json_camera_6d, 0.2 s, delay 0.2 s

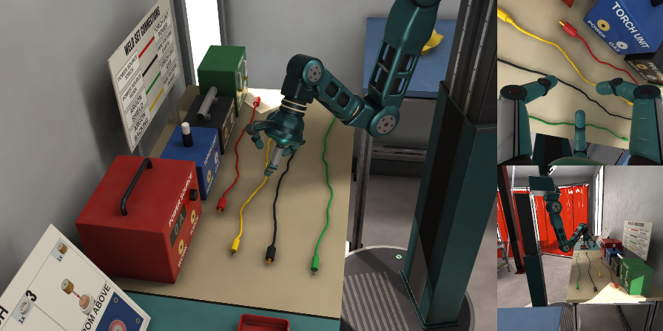R 55 -24 1313, -26 58 77, 14 -77 62, 64, tips 0 -49 153, 31 18 142, -31 18 143. Base. Camera 943, -5 -78 -62
{"arm": {"position": [0.055, -0.024, 1.313], "rotation": [-0.955, -0.274, -0.117, 0.144, -0.769, 0.623], "gripper": 0.064, "thumb": [0.000, -0.049, 0.153], "index": [0.031, 0.018, 0.142], "middle": [-0.031, 0.018, 0.143]}, "base": [0.000, 0.000, 0.000]}

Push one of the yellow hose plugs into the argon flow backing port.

{"arm": {"position": [0.057, -0.079, 1.411], "rotation": [-0.838, -0.529, 0.132, 0.530, -0.733, 0.426], "gripper": 0.039, "thumb": [0.000, -0.028, 0.136], "index": [0.022, 0.013, 0.137], "middle": [-0.022, 0.013, 0.137]}, "base": [0.000, 0.000, 0.000]}
